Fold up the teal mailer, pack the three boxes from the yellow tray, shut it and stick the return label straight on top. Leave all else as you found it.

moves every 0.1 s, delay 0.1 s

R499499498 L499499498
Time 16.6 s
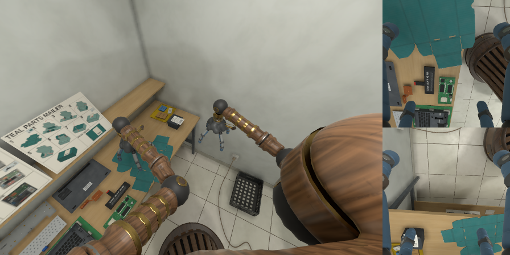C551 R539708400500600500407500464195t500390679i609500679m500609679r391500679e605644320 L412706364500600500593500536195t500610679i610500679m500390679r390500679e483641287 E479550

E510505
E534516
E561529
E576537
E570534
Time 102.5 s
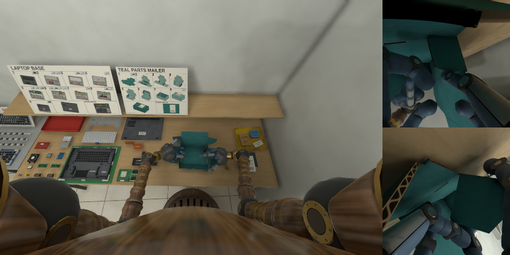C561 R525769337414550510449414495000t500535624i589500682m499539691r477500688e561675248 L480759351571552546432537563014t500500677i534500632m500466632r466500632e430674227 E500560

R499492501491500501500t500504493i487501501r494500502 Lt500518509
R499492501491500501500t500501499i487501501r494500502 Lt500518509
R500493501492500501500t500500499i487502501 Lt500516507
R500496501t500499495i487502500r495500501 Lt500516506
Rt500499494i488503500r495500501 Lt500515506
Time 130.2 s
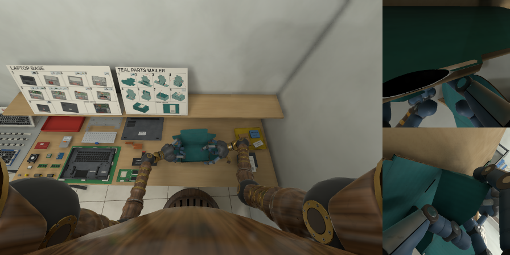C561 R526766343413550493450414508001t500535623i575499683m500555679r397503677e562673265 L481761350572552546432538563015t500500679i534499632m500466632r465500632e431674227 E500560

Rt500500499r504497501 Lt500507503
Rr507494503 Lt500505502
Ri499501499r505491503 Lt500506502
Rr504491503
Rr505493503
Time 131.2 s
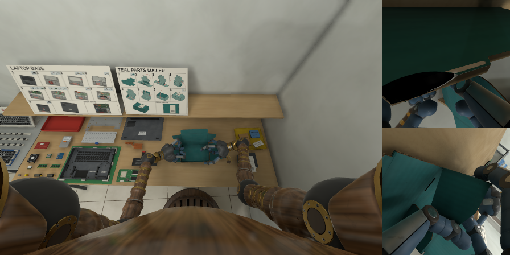C561 R526766344413550494450414508001t500535623i577499681m500555679r399495680e562673265 L481761350572552546432538563014t500500679i534499632m500466632r465500632e431674227 E500560

Ri487501500r497509498 Lt500507503
Rt500499498r496509497
Rr498508498
Rr503504500
Rt500500501r510499503
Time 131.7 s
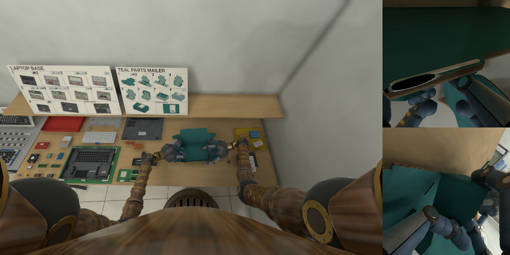C561 R526766344413549493450414508001t500534620i569500682m500555679r393506676e562673265 L481761350572552546432538563015t500501679i534499632m500466632r465500632e431674227 E500560

hold
Lt500506503
Rr508493503 Lt500505503
Rr510491503
Rr511491503 Lt500504502
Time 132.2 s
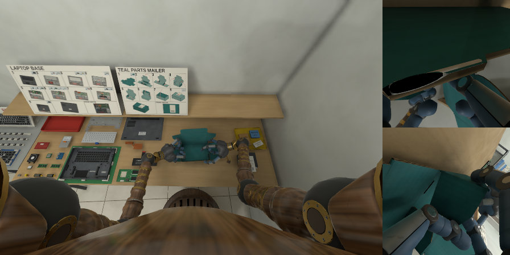C561 R526766344413549493450414508001t500534622i569498682m500555679r398499678e562673265 L481761350572552546432538563015t500501679i534499632m500466632r465500632e431674227 E500560

Rr513492503
Rt500500501r513496503
Rr512500503
hold
Rt500500499i497502498r498508499
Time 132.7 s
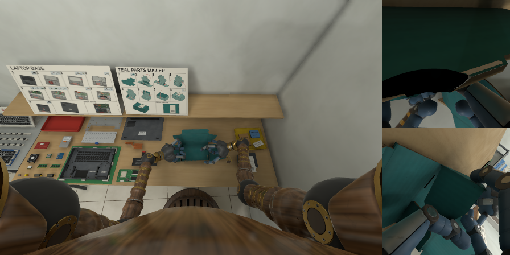C561 R526766344413550494450414508001t500534623i569499682m500555679r402496680e562673265 L481761350572552546432538563014t500500678i534499632m500466632r465500632e431674227 E500560

Ri497503498r497509498
Ri497504498r497509497
Ri494503499
R500499500500499500500t500500502i491501499r506500501
Rt500500501i488499499r509495503
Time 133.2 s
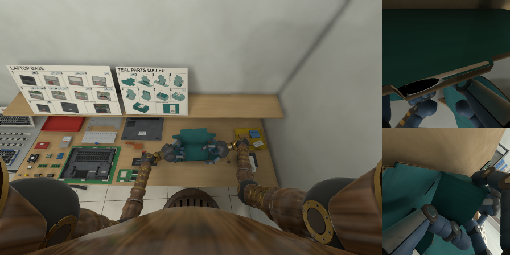C561 R526766343413550493450414508001t500534622i568502680m500555679r395505676e563673265 L481761350572552546432538563015t500500679i534499632m500466632r465500632e431674227 E500560

hold
Rt500500499i494498499r505496503
Ri495498498r506495503
Ri495497498r506495503
Rr509495503 Lt500504502
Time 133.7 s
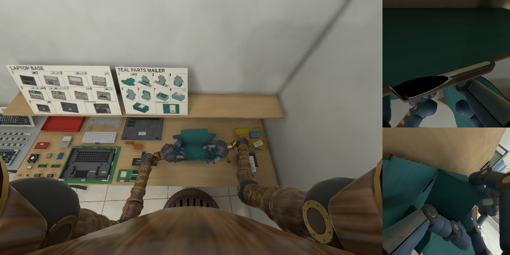C561 R526766344413550493450414508001t500534622i564498679m500555679r396498678e562673265 L481761350572552546432538563015t500500679i534499632m500466632r465500632e431674227 E500560

Rt500500501i493500498r512497503
Ri491503498r513500503
Lt500504502
hold
hold
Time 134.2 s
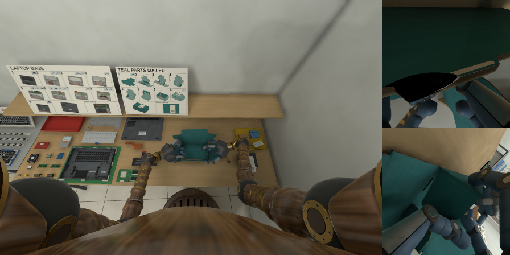C561 R526766344413550494450414508001t500534623i563500678m500555679r398498679e562673265 L481761350572552546432538563014t500500679i534499632m500466632r465500632e431674227 E500560

Lt500503502
Rt500500499i497500500r502502500
Rt500500501i494501501r504504500
Ri493501501r505505500 Lt500503501
Rt500500499r508505501 Lt500504502
Ri490501500r511504503 Lt500504502
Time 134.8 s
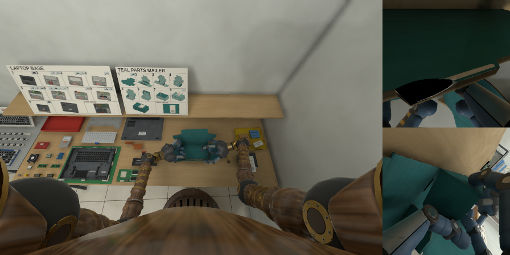C561 R526766343413550493450414508001t500535623i563501680m500555679r397502677e562673265 L481762350572552546432538563014t500500679i534499632m500466632r465500632e431674227 E500560

Rt500500499i488500498r512502503 Lt500504502
Ri489499498r511499503 Lt500504501
hold
Lt500504502
Lt500504502
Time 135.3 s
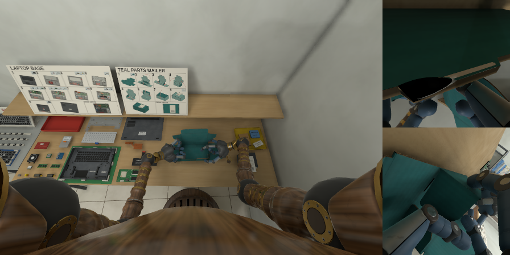C561 R526766344413550493450414508001t500535622i559501679m500555679r398501678e562673265 L481761350572552546432538563014t500499678i534499632m500466632r465500632e431674227 E500560

hold
Lt500504502
hold
Lt500504503
L500497499t500504503
L501489498t500504502
L500483494t500501500
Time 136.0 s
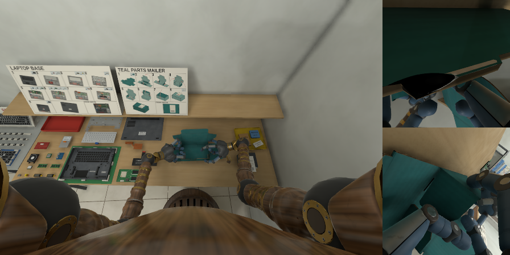C561 R526766343413550493450414508001t500535622i559500679m500555679r399500678e562673265 L481760350572552546432538563017t500503681i534499632m500466632r465500632e431674225 E500560

L497483489t500498499
L494487486496496498500t500497499
L490492487489490496500
R500499499501500499500 L487495489483484495500
L487496492478480494500
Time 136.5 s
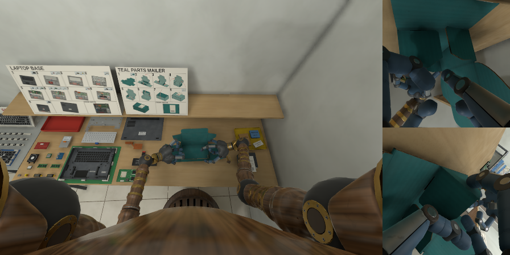C561 R526766343414550493450414508001t500535622i559500679m500555679r400500679e562673265 L476754344568556548427550545015t500500679i534499632m500466632r465500632e429672215 E500560

L487497494475480493500t500501500
L487498497474483493500
L487499500474489493500t500500499
L486501507477501494500
L486503512481511494500
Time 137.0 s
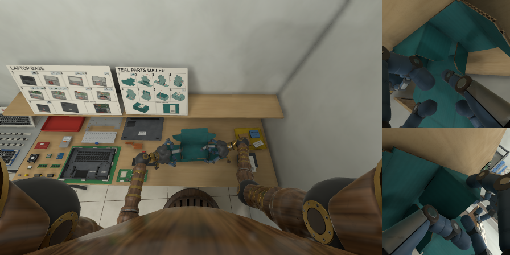C561 R526766344414550493449414508001t500535622i559500679m500555679r400500679e562673265 L470753342564567537427569500015t500500679i534499632m500466632r465500632e431673221 E500560

L487503514484516494500
R499500499 L489502513487517495500
L494500507492512497500
hold
Li500501500
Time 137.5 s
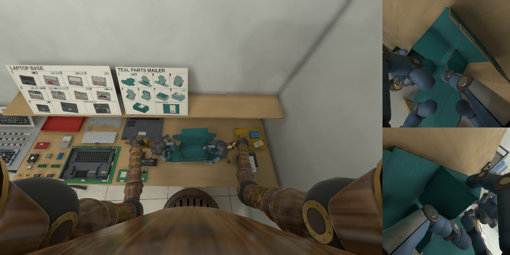C561 R526766343414550493449414508001t500534622i559500679m500555679r400500679e562673263 L464755346575566506434575499015t500500678i534499632m500466632r465500632e435675245 E500560

hold
L500500500i500500501
L500500501t500495498i496499513m500504512r504500513
Lt500490495i492498535m499508535r509499535
Lt500478487i495496549m499505549r506497549
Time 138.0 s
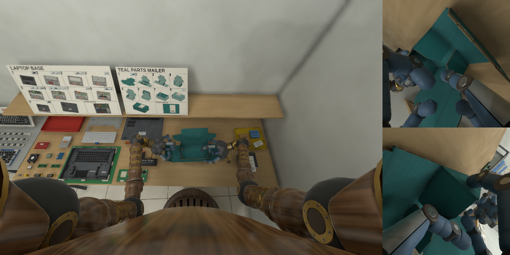C561 R526766343414550493449414508001t500535622i559500679m500555679r400500679e562673264 L464755347574567505433575500011t500498677i533500640m500467639r467500640e435675246 E500560

Lt500475483i505496542m499495543r495497542
Li500497522m500500522r500497521
Lt500490491m500503506r503499506
Li494499500
Lt500499499i498499500m500502500r502500500
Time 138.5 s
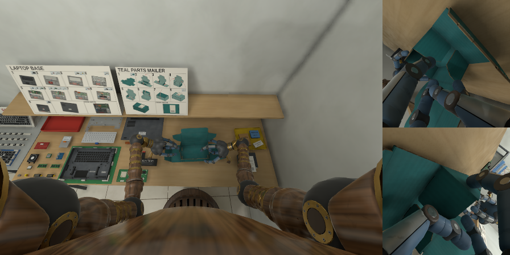C561 R526766343414550493449414508001t500535622i559500679m500555679r400500679e562673264 L464755347574567505433575500000t500472661i533495689m499465690r468497689e435675246 E500560

Lt500504502m500500501r500500501
hold
Lt500504501
Lt500504501m500502499
Lt500505501
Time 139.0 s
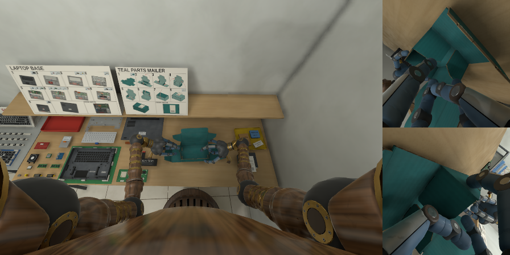C561 R526766343414550493449414508001t500535622i559500679m500555679r400500679e562673264 L464755347574567505433575500000t500477663i532494689m499464691r468497690e435675246 E500560

Lt500505500
Lt500502498
Lt500498494
Lt500494490
Lt500494489
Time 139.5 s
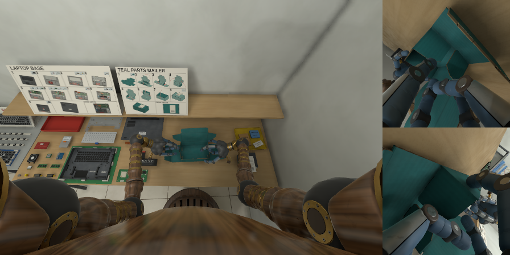C561 R526766343414550493449414508001t500535622i559500679m500555679r400500679e562673264 L464755347574567505433575500000t500480659i532494689m499465690r468497690e435675246 E500560

Lt500494489
Lt500495488
Lt500495488
Lt500496489
Lt500498493
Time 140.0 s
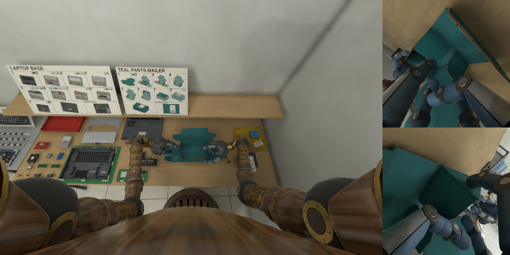C561 R526766343414550493449414508001t500535622i559500679m500555679r400500679e562673264 L464755347574567505433575500000t500470639i532494689m499465690r468497690e435675246 E500560

hold
L499499499t500500499
Lt500500498
Lt500499497
hold
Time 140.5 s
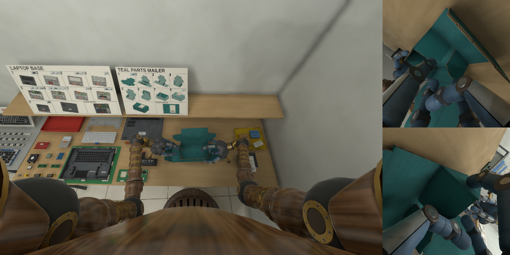C561 R526766343414550493449414508001t500535622i559500679m500555679r400500679e562673264 L464755347574567505433575500000t500470635i532494689m499465690r468497690e435675246 E500560

hold
L506513498t500500499
L513524496501500501500
L520517497
L522504499
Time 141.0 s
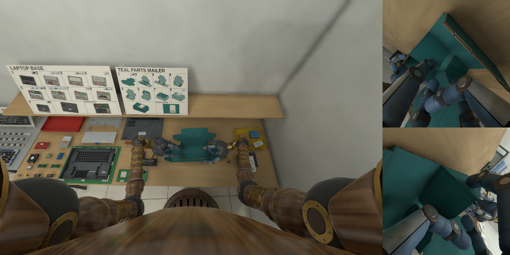C561 R526766343414550493449414508001t500534622i559500679m500555679r400500679e562673264 L468761346574567505433574500000t500470634i532494689m499465690r468497690e435675247 E500560

L520499499
L516499499
R500499499 L511500500
L508500500
hold
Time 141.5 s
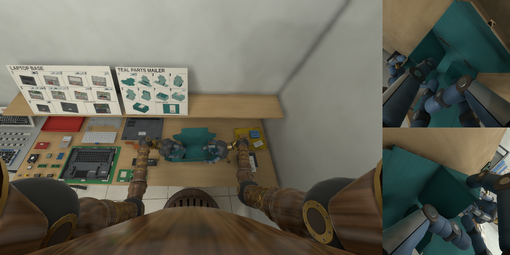C561 R526766343414550493449414508001t500535622i559500679m500555679r400500679e562673264 L477762346574567506433574500000t500469634i532495689m499465690r468497690e435675246 E500560

L499498499
L487493498
L474487498
L464480498
L460477498
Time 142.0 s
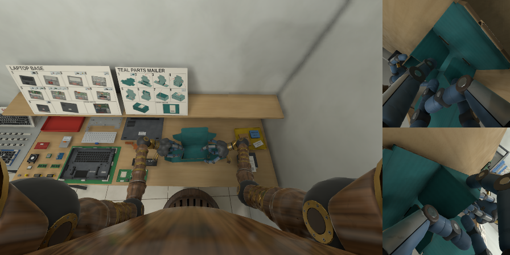C561 R526766343414550493449414508001t500535622i559500679m500555679r400500679e562673264 L467756346574567506433574500000t500469633i532494689m499465690r468497690e434675244 E500560

L475485498
L492495499
hold
hold
hold
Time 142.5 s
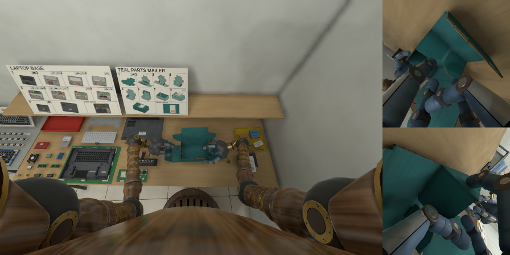C561 R526766343414550493449414508001t500535622i559500679m500555679r400500679e562673264 L461753345574567506433574500000t500469633i532494689m499465690r468497690e434675245 E500560

hold
L485498497500499513500
L470496495501498526500
L464495494501499531500
L464496495500499532500
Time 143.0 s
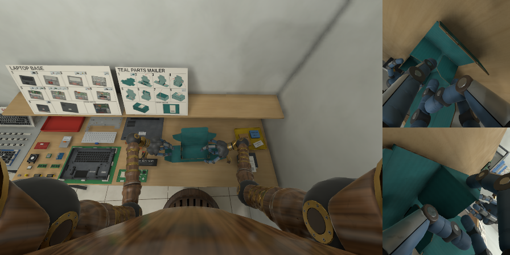C561 R526766343414550493449414508001t500535622i559500679m500555679r400500679e562673264 L452752344555583507416555499000t500469633i532494689m499465690r468497690e433675237 E500560

L469498498500498527500
L476502500500498522500
L482506501500499518500
L488510501499499515500
L494519499499499512500
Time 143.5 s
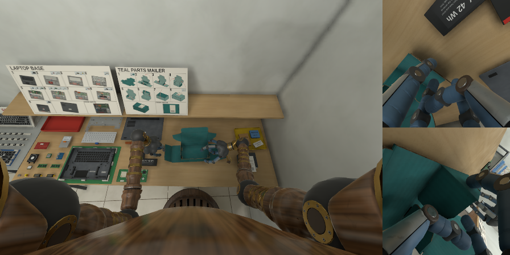C561 R526766343414550493449414508001t500535622i559500679m500555679r400500679e562673264 L436754344515599508401515497000t500469634i532494689m499465690r468497690e433675235 E500560

L501526499500500509500
L512521499500500504500
L521512499500500499500
L519514499501500495500
L515522498501501494500
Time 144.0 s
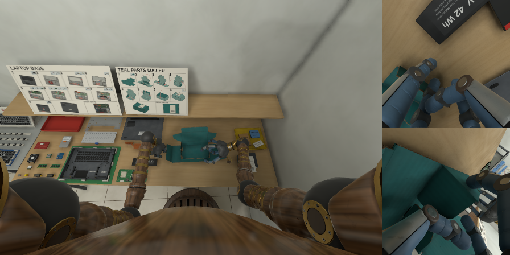C561 R526766343414550493449414508001t500535622i558500679m500555679r400500679e562673264 L441765345509599507400509496000t500470634i532494689m499467690r468497690e433675237 E500560

L514518500500501496500
L515507500500500496500
L510498500501500491500
L504492499501501485500
L503489499501502479500
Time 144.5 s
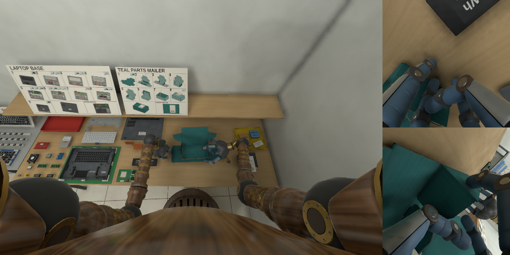C561 R526766343414550493449414508001t500534622i558500679m500555679r400500679e562673264 L447769345521597508402521497000t500470634i532494689m499466690r468497690e433675238 E500560

L506489500501502476500
L510488501501501477500
L514488501501501479500
L518489501501501481500
L521490500501501484500
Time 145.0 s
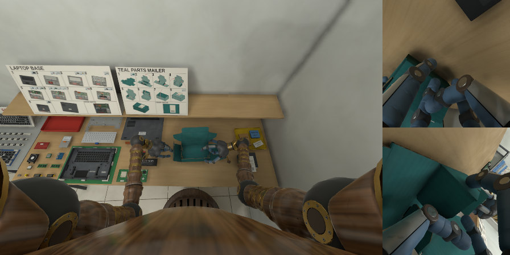C561 R526766343414550493449414508001t500535622i558499679m500555679r400499679e563673264 L455762346561579508421561501000t500470633i532494689m499468689r468497690e434675242 E500560

L523489500501501489500
L525488500
L525489499499500504500
L523491499499499511500
L519493500500499517500
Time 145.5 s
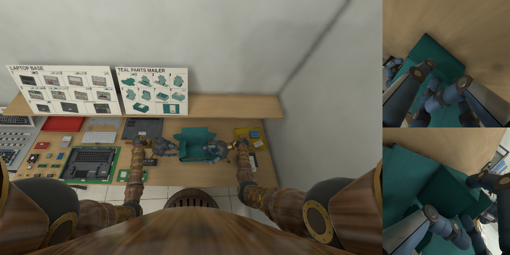C561 R526766343414550493449414508001t500535622i558500679m500555679r400500679e562673264 L468756346562578508422562501000t500469633i532494689m499466690r468497690e434675240 E500560

L515495499499499521500
L511499499499498523500
L507503499499498524500
L505507499499498523500
L505510499499499522500
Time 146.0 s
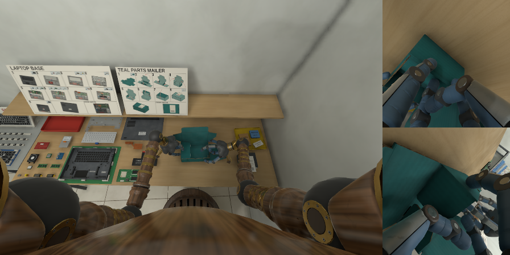C561 R526766343414550493449414508001t500535622i558500679m500555679r400499679e562673264 L472756346529595508404529498000t500469633i532494689m499466690r468497690e435675240 E500560

L504515499499499521500
L504517499499499520500
L502517498500499516500
L499514498500499512500
L496509498500499511500
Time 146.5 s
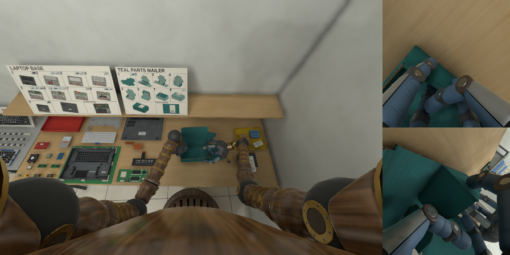C561 R526766343414550493449414508001t500535622i558501679m500555679r400500679e562673264 L474763346497600507400497496000t500469633i532496689m499459691r468497690e439675246 E500560

L493505498499499510500i500499500m500508499
L491503498499499510500i501500500
L490502498500499510500
L492503498500499507500
L494505498i501499500
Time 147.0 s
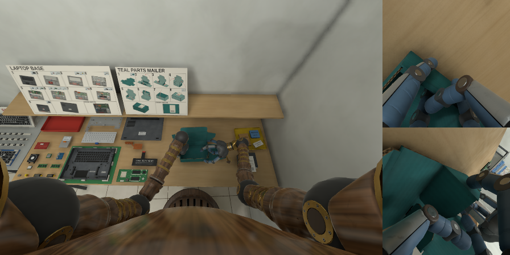C561 R525766343414550493449414507001t500535622i559501679m500555679r401502679e562673264 L471764346481598507402481495000t500469633i532497689m499456692r468497690e441675249 E500560

L495507498
L496509498
L497510498499500501500
L498511498499500500500
L499510498500500498500t500502506
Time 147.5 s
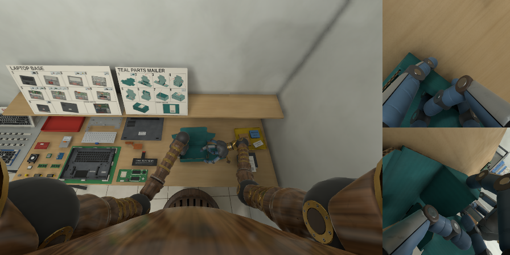C561 R525766343414550493449414507001t500535622i558500679m500555679r401501679e562673264 L471766346481598506402481495000t500467627i533497689m499460691r468497690e441675250 E500560

L500509498500500497500t500505513
L501508498500500496500t500507517
L501507498500500496500t500510520
Lt500511521
L500507498t500511518
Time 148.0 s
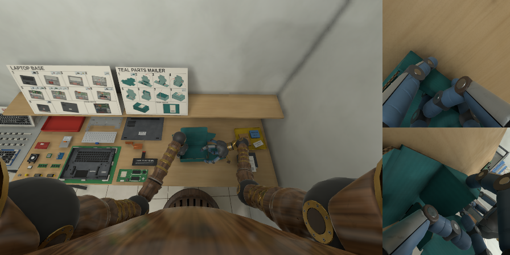C561 R526766343414550493449414508001t500534622i559500679m500555679r401501679e562673265 L473767347490599507401490495000t500467629i533498689m499461691r468497690e440675248 E500560

hold
hold
Ri504500500r496499500
Ri506500500
Rt500500501i507500500r496498500
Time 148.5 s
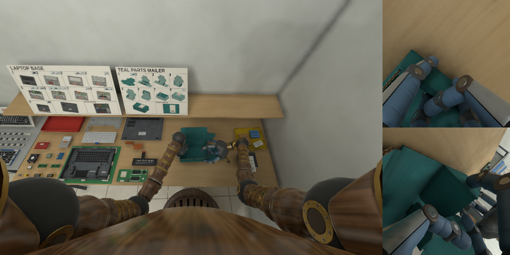C561 R526766343414550493449414507001t500535622i560500679m500555679r398500679e562673265 L473767347490599507401490496000t500468630i533499689m499462691r468499690e440675248 E500560

Ri504500500r498499500
Rt500500499i498500500r501500500 Lt500501505
Rt500500499i492501500 Lt500500504
Ri489501499r502501500
Ri488501499 Lt500502507
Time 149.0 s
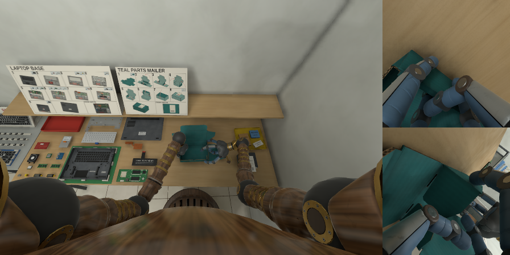C561 R526766343414550493449414507001t500535622i564499680m500555679r396499679e562673265 L472767347490599507401490495000t500467628i533498689m499461691r468498690e440675248 E500560

Ri488502498r503501500 Lt500506511
Rt500500502i488502498r506502501 Lt500509515
Rt500500501r508502502
Rt500500499r509502503
Ri493501499r510502503 Lt500503507
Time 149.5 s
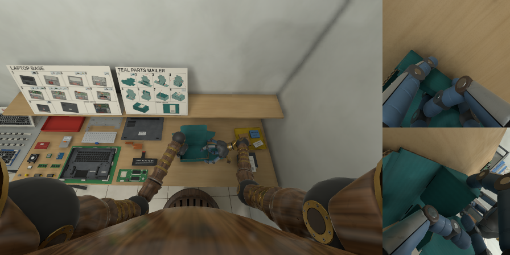C561 R526766343414550493449414507001t500535623i559500679m500555679r397500678e562673265 L473767347490599507401490495000t500468629i533498689m499462691r468499690e440675248 E500560

Ri496500500r510501503
hold
L497503498499500501500t500505511
L494496498499500500500t500506514
L491493498500499501500t500508516
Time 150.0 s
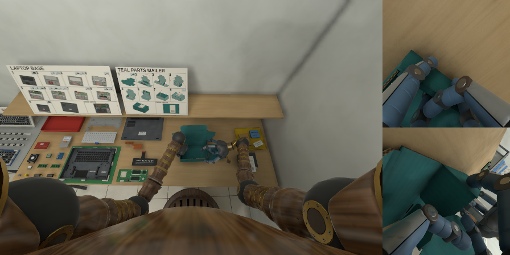C561 R526766343414550493449414508001t500535621i560500680m500555679r399501679e562673264 L472766346490599507401491496000t500468630i533497689m499462691r468498690e439675247 E500560

L490495498500499504500t500500501
L490499497499500507500t500497496
L491500498499500509500t500495495
L493501499500499508500t500498498
L495503499t500500499
